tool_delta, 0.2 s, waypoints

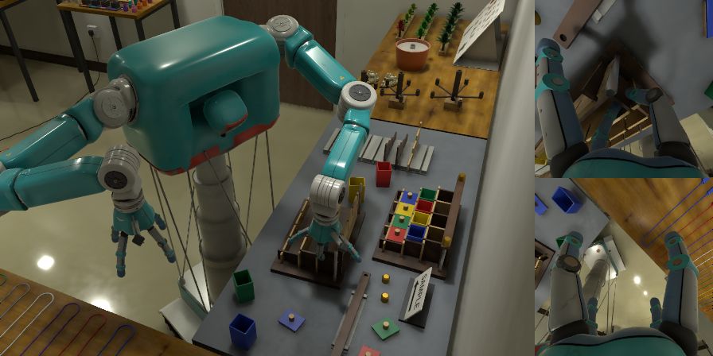R -306 755 726, -2 100 0, -91 -1 42, 126, tips 0 -73 123, 72 0 123, 0 72 123, -72 0 123. L 95 962 883, -3 100 2, -36 1 -93, 12, tips 0 12 123, 92 0 112, 0 -13 123, -91 0 113. Base. Camera 1045, -3 62 78, 100 5 0

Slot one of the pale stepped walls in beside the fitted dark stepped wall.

R500500500t500500500i500500500m500500500r500500500 L501500498500500500504t500502500i503500498m500498500r495500497 B500500500
